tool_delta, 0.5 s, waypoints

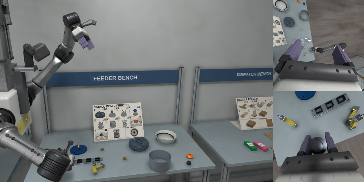R -400 813 1138, 5 71 70, 100 0 -8, 39. L -273 119 1246, 55 80 -23, -11 -20 -97, 94. Base. Camera 922, 0 29 96, 100 -2 0

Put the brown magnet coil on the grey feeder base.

R539500461500500500490 L500500500
